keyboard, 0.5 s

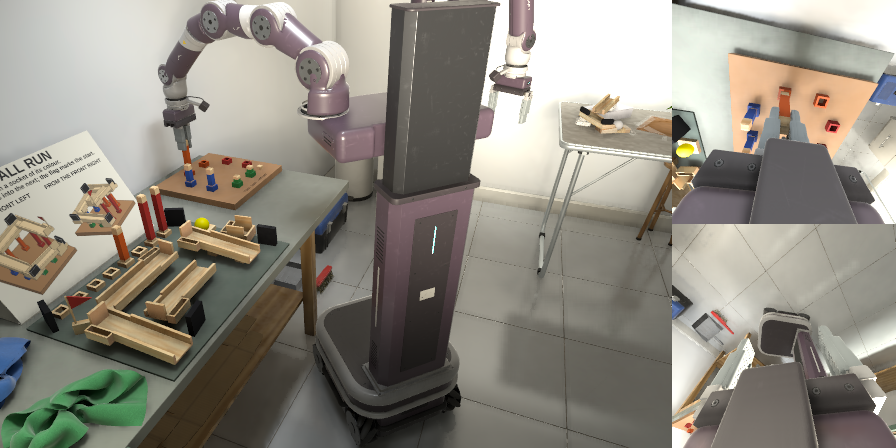R 530 469 1416, 0 100 0, 69 0 -72, 94. L -485 560 1403, -1 100 -1, 37 1 93, 15. Base. Camera 690, 0 52 85, 100 0 0

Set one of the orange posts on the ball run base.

L> f13 s1 x15
